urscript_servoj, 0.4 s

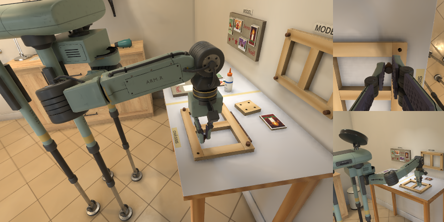R joints 87 103 -78 104 106 -97 -85, 626 -264 81, 1 1 -100, -97 -23 -1, 12. Torso joints 561. Base. Camera 598 -685 478, -16 80 -58, 99 12 -10
servoj([1.5267, 1.8032, -1.3696, 1.8072, 1.8518, -1.6955, -1.4782])
rq_move(230)
set_torso([0.561])
set_base([0.000, 0.000, 0.0000])

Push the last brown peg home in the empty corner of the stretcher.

servoj([1.5856, 1.7759, -1.3721, 1.8195, 1.8251, -1.7031, -1.5304])
rq_move(255)
set_base([0.000, 0.000, 0.0001])
